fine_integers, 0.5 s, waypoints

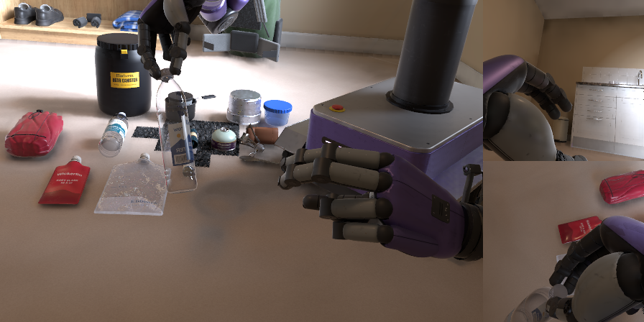R 737 -327 414, 32 55 -77, 31 -83 -46, 19, tips 28 59 217, 42 104 220, 11 104 219, -18 75 98, -39 73 89. L 856 202 367, 34 -90 -29, -68 -2 -74, 87, tips 27 -25 218, 41 -138 219, 11 -138 219, -17 -70 115, -37 -69 104. Camera 1433 587 755, -65 -61 -45, -70 71 7
73731,-32675,41390,-25148,-2888,-5520,1904,2750,5882,21732,4151,10419,21961,1096,10392,21851,-1759,7532,9777,-3875,7304,8877,85633,20173,36718,11948,-20533,17388,8681,2656,-2501,21752,4139,-13757,21934,1071,-13847,21940,-1734,-6999,11541,-3706,-6855,10383

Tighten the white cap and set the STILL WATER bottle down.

63789,-50699,40106,-27058,-7893,-3225,425,2897,8813,20737,3856,8803,21419,1072,9222,21344,-1781,7552,9715,-3787,7284,8905,85568,20176,36643,11927,-20547,17342,8635,2645,-2532,21751,4135,-13751,21931,1063,-13798,21890,-1749,-7019,11539,-3647,-6841,10383
